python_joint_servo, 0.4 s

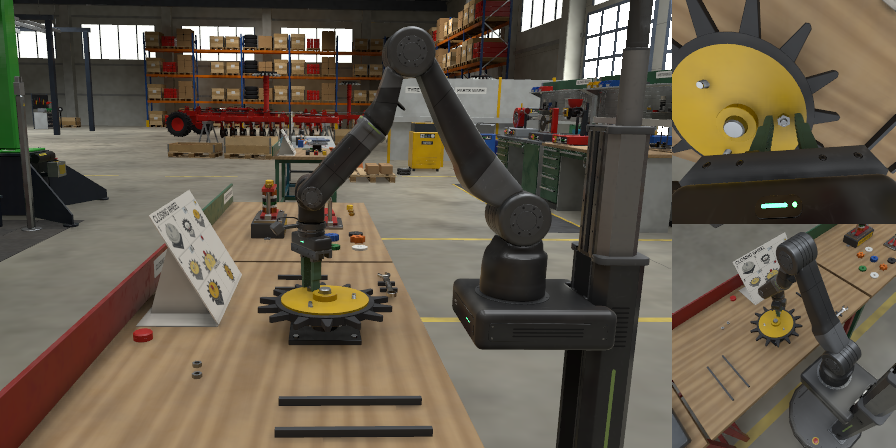R joints -2 43 95 0 41 149, 524 -52 97, 0 0 -100, 54 -84 0, 30. Torso joints 496. Base. Camera 491 1293 510, -2 -98 -19, -100 2 1
arm.servo_j([-0.029, 0.756, 1.659, -0.003, 0.723, 2.599])
arm.gripper.move(0.030)
torso.move(0.496)
base.move(0.000, 0.000, 0.000)

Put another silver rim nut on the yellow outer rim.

arm.servo_j([-0.054, 0.705, 1.615, -0.002, 0.819, 2.501])
arm.gripper.move(0.039)
